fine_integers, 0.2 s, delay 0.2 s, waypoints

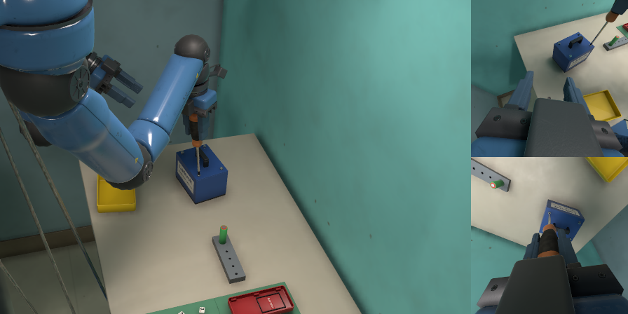R 423 169 239, 9 0 -100, -62 79 -6, 30. L 314 403 210, 74 -38 -56, -51 -86 -10, 55. Base. Camera 67 -898 1076, 31 71 -63, 94 -34 9
42307,16863,23915,-9993,28879,-480,3000,31354,40316,20951,25226,-7660,13836,5471,0,0,0

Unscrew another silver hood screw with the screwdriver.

42322,16880,24796,-1806,30455,-175,27,31392,40353,20954,25302,-7559,13759,5471,29,-10,1
